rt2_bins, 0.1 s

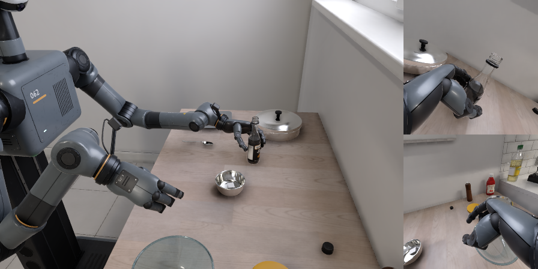R 547 -257 209, 40 53 -75, 80 -60 1, 15, tips 16 24 123, 25 69 125, 6 44 75, -13 40 67. L 738 178 73, 49 -74 -46, -83 -56 0, 56, tips 17 -10 124, 27 -82 125, 6 -82 125, -16 -82 121. Camera 715 -751 660, -15 85 -51, 99 15 -4

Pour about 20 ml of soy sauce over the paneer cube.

0 128 128 128 128 128 128 214 128 128 128 128 128 128 128 128 128 128 128 128 128 128 128 128 128 128 129 127 127 128 128 129 128 128 129 128 128 129 128
